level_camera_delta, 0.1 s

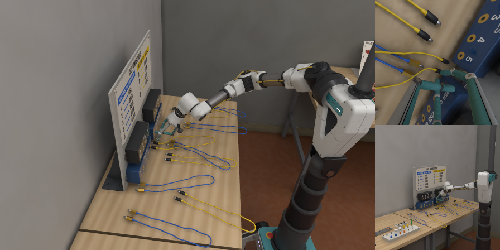R -113 1008 1186, -49 87 9, -85 -50 15, 35, tips 0 41 169, 13 8 199, -14 7 200. Base. Camera 1052, 2 61 79, 100 -3 0

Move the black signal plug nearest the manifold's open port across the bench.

R499530500500501500500t500500500i500500500m499501499 B500500500
